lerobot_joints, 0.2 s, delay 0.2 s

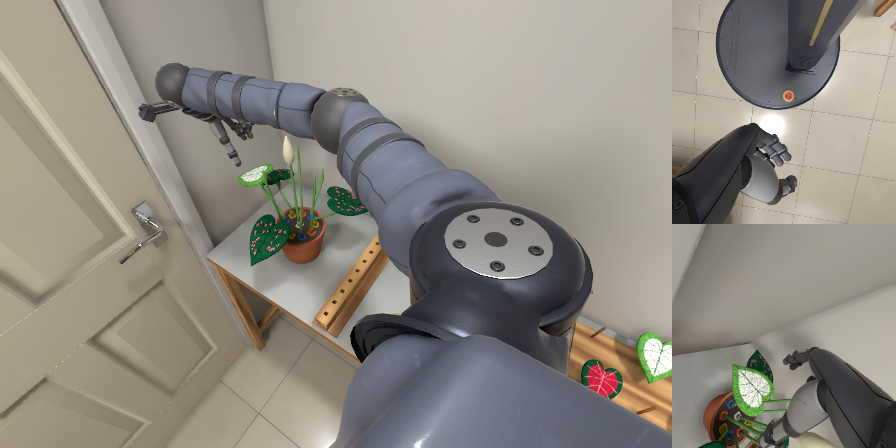R joints 78 41 -76 57 41 -93 61, 644 -476 1177, -31 -15 -94, 57 -82 -6, 96, tips 15 -11 123, 24 105 124, 6 105 125, -10 40 66, -21 40 59. L joints -7 9 -95 12 37 -13 16, -96 308 594, -61 52 -59, -40 44 80, 21, tips 15 -29 124, 21 -64 125, 4 -65 125, -12 -65 122, -28 -67 109. Torso joints 927. Base. Head -56 49. Camera 94 -65 1636, 37 -55 -75, -83 -56 0
{"right_j1.pos": 77.6, "right_j2.pos": 41.1, "right_j3.pos": -75.6, "right_j4.pos": 56.5, "right_j5.pos": 40.7, "right_j6.pos": -93.2, "right_j7.pos": 61.3, "right_grip.pos": 100, "right_thumb_x.pos": 15.2, "right_thumb_y.pos": -10.6, "right_thumb_z.pos": 123.4, "right_index_x.pos": 24.1, "right_index_y.pos": 104.8, "right_index_z.pos": 124.4, "right_middle_x.pos": 6.3, "right_middle_y.pos": 104.9, "right_middle_z.pos": 125.3, "right_ring_x.pos": -9.9, "right_ring_y.pos": 40.1, "right_ring_z.pos": 65.8, "right_little_x.pos": -21.3, "right_little_y.pos": 39.6, "right_little_z.pos": 59.1, "left_j1.pos": -6.5, "left_j2.pos": 9.1, "left_j3.pos": -95.1, "left_j4.pos": 11.6, "left_j5.pos": 36.6, "left_j6.pos": -13.2, "left_j7.pos": 15.7, "left_grip.pos": 22, "left_thumb_x.pos": 14.9, "left_thumb_y.pos": -28.6, "left_thumb_z.pos": 124.4, "left_index_x.pos": 20.9, "left_index_y.pos": -64.4, "left_index_z.pos": 125.4, "left_middle_x.pos": 4.1, "left_middle_y.pos": -64.5, "left_middle_z.pos": 125.0, "left_ring_x.pos": -12.4, "left_ring_y.pos": -65.1, "left_ring_z.pos": 121.7, "left_little_x.pos": -27.7, "left_little_y.pos": -67.3, "left_little_z.pos": 109.3, "t1.pos": 926.9, "forward.pos": 0.0, "left.pos": 0.0, "turn_left.pos": 0.0, "pan.pos": -56.0, "tilt.pos": 48.6}

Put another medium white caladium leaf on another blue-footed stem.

{"right_j1.pos": 77.5, "right_j2.pos": 52.9, "right_j3.pos": -70.1, "right_j4.pos": 80.4, "right_j5.pos": 48.2, "right_j6.pos": -87.1, "right_j7.pos": 48.0, "right_grip.pos": 100, "right_thumb_x.pos": 15.3, "right_thumb_y.pos": -10.7, "right_thumb_z.pos": 123.4, "right_index_x.pos": 24.1, "right_index_y.pos": 105.2, "right_index_z.pos": 124.4, "right_middle_x.pos": 6.3, "right_middle_y.pos": 105.1, "right_middle_z.pos": 125.3, "right_ring_x.pos": -9.9, "right_ring_y.pos": 40.1, "right_ring_z.pos": 66.0, "right_little_x.pos": -21.0, "right_little_y.pos": 39.6, "right_little_z.pos": 59.1, "left_j1.pos": -6.5, "left_j2.pos": 9.1, "left_j3.pos": -95.1, "left_j4.pos": 11.7, "left_j5.pos": 36.5, "left_j6.pos": -13.3, "left_j7.pos": 15.8, "left_grip.pos": 22, "left_thumb_x.pos": 14.8, "left_thumb_y.pos": -28.7, "left_thumb_z.pos": 124.9, "left_index_x.pos": 20.9, "left_index_y.pos": -64.5, "left_index_z.pos": 125.4, "left_middle_x.pos": 4.1, "left_middle_y.pos": -64.8, "left_middle_z.pos": 125.7, "left_ring_x.pos": -12.4, "left_ring_y.pos": -65.1, "left_ring_z.pos": 121.7, "left_little_x.pos": -27.6, "left_little_y.pos": -67.4, "left_little_z.pos": 109.2, "t1.pos": 926.8, "forward.pos": -0.3, "left.pos": 0.0, "turn_left.pos": 0.0, "pan.pos": -56.0, "tilt.pos": 48.6}
